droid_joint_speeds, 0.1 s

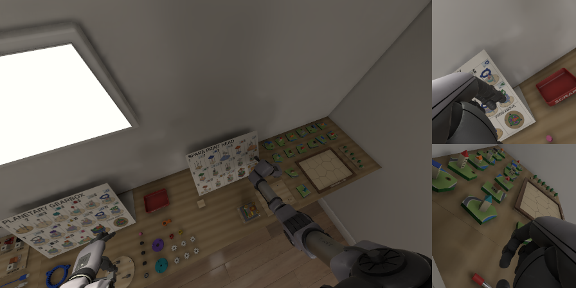R joints 7 13 57 -26 -70 106, 384 -500 38, 0 0 -100, -14 -99 0, 5, tips 15 32 109, 22 61 110, 5 44 74, -11 40 66, -27 37 59. L joints -19 19 133 11 -76 13, 369 319 271, 0 0 -100, -100 0 0, 96, tips 15 12 123, 26 -105 124, 5 -106 125, -16 -106 122, -40 -102 103. Torso joints 763. Base. Head -28 58. Camera 221 -32 961, 47 -25 -85, -47 -88 0

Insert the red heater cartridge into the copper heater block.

[0.43, -0.05, -1.10, -0.27, 0.60, 0.35, 0.95, 0.000, 0.000, 0.000, 0.000, 0.000, 0.000, 0.000, 0.000, 0.000, 0.000, 0.000, 0.000, 0.000, 0.000, 0.000, -0.03, -0.01, 0.01, -0.01, 0.01, 0.00, 0.00, 0.000, 0.000, 0.000, 0.000, 0.000, 0.000, 0.000, 0.000, 0.000, 0.000, 0.000, 0.000, 0.000, 0.000, 0.000, 0.001, 0.000, 0.000, 0.00, 0.00, 0.00]
